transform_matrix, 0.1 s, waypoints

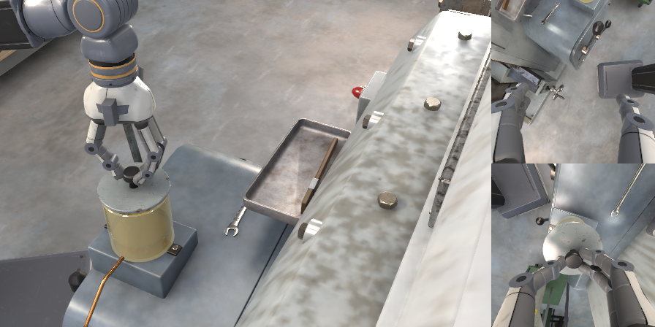R 459 -424 1103, 0 -12 -99, 96 -27 3, 16, tips 0 -17 144, 12 16 146, -12 14 146. L 518 -10 1219, 9 -29 -95, -99 11 -13, 126, tips 0 75 145, 12 -74 147, -12 -74 147. Camera 530 -1096 1693, 10 74 -66, 99 -15 -1
right matrix: 0.268 0.963 -0.001 0.459 0.956 -0.266 -0.122 -0.424 -0.118 0.031 -0.993 1.103; gripper: 0.016; thumb: 0.000 -0.017 0.144; index: 0.012 0.016 0.146; middle: -0.012 0.014 0.146
left matrix: -0.143 -0.986 0.089 0.518 -0.950 0.111 -0.293 -0.010 0.279 -0.127 -0.952 1.219; gripper: 0.126; thumb: 0.000 0.075 0.145; index: 0.012 -0.074 0.147; middle: -0.012 -0.074 0.147

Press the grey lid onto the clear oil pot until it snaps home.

right matrix: 0.268 0.963 -0.005 0.458 0.956 -0.266 -0.121 -0.424 -0.118 0.028 -0.993 1.101; gripper: 0.001; thumb: 0.000 0.009 0.131; index: 0.012 -0.005 0.137; middle: -0.012 -0.006 0.137
left matrix: -0.143 -0.986 0.090 0.519 -0.949 0.111 -0.294 -0.010 0.280 -0.128 -0.952 1.219
